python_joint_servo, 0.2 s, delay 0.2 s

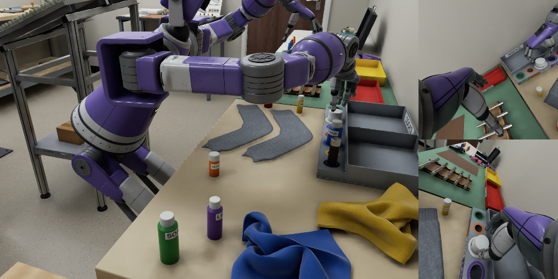R joints 127 14 -85 72 95 -59 -6, 601 96 83, -1 2 -100, 43 90 2, 46, tips 15 17 124, 24 77 126, 6 78 126, -10 40 66. L joints 118 77 -44 114 84 -97 33, 466 348 226, 0 0 -100, -100 0 0, 96, tips 15 12 123, 21 -106 124, 4 -106 125, -12 -107 122. Torso joints 302. Base. Camera 473 -967 455, -23 86 -45, 97 26 0
right.servo_j([2.212, 0.240, -1.477, 1.262, 1.660, -1.024, -0.111])
right.gripper.move(0.046)
right.move_thumb(0.015, 0.017, 0.124)
right.move_index(0.024, 0.077, 0.126)
right.move_middle(0.006, 0.078, 0.126)
right.move_ring(-0.010, 0.040, 0.066)
left.servo_j([2.067, 1.350, -0.760, 1.988, 1.463, -1.698, 0.569])
left.gripper.move(0.096)
left.move_thumb(0.015, 0.012, 0.123)
left.move_index(0.021, -0.106, 0.124)
left.move_middle(0.004, -0.106, 0.125)
left.move_ring(-0.012, -0.107, 0.122)
torso.move(0.302)
base.move(0.000, 0.000, 0.000)

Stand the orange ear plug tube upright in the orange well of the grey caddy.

right.servo_j([2.288, 0.365, -1.451, 1.441, 1.697, -1.086, -0.033])
right.gripper.move(0.047)
right.move_thumb(0.015, 0.016, 0.125)
right.move_index(0.024, 0.078, 0.126)
right.move_ring(-0.010, 0.040, 0.067)
left.servo_j([2.063, 1.353, -0.762, 1.992, 1.462, -1.693, 0.570])
torso.move(0.304)
